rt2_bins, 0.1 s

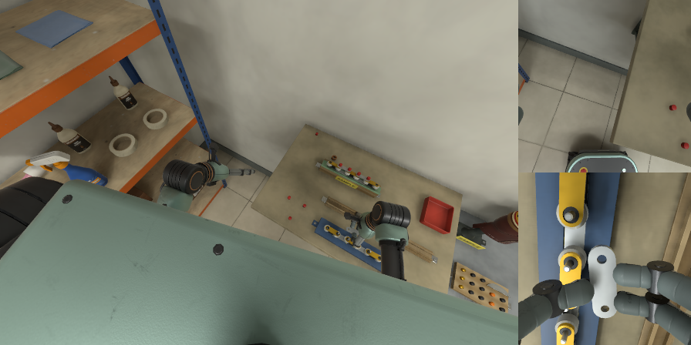R 351 -291 921, 0 -1 -100, 100 -9 0, 13, tips 0 -16 130, 12 14 130, -12 14 131. L 393 204 1095, 60 -17 -78, -2 -98 20, 126, tips 0 75 145, 12 -74 147, -12 -74 147. Base. Camera 112 18 1687, 44 13 -89, 29 -96 0

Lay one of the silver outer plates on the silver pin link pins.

0 125 128 126 128 128 115 255 128 128 128 128 128 128 128 128 128 128 128 128 128 128 128 0 128 128 128 128 128 128 128 128 128 128 128 128
